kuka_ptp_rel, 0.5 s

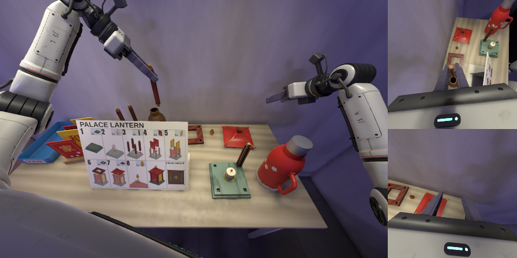R joints 62 19 -30 68 -136 74 -4, 743 -169 264, 64 31 -71, 43 -90 0, 60. L joints 73 51 -31 79 -93 102 -29, 566 326 374, 34 -45 -83, -79 -61 0, 19. Torso joints 394. Base. Camera 147 25 585, 67 22 -71, 31 -95 0

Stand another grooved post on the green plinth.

R: PTP_REL {A1 0.00, A2 -0.01, A3 0.00, A4 -0.06, A5 0.01, A6 -0.03, A7 -0.04}
L: PTP_REL {A1 0.12, A2 -9.39, A3 -4.95, A4 8.57, A5 -2.85, A6 -3.88, A7 11.62}
L: GRIP(0.0)
